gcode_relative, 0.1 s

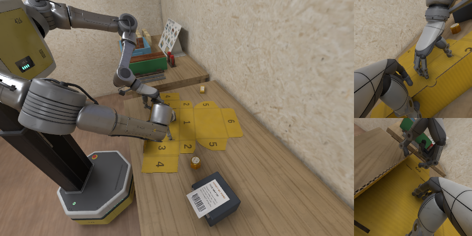R 646 -55 14, 11 5 -99, 2 100 5, 104, tips 9 -11 132, 24 108 136, 7 113 135, -11 113 131. L 570 50 67, 13 -1 -99, -99 10 -14, 24, tips 15 -21 123, 17 -77 124, 6 -47 80, -11 -43 72. Base. Camera 718 -643 614, -4 74 -67, 100 0 -6

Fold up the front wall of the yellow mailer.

T1 G91 G1 X0.0 Y0.0 Z0.0 A0.0 B0.0 C0.0 S90.0
T2 G91 G1 X8.4 Y-0.4 Z-3.5 A0.0 B0.0 C0.0 S8.7
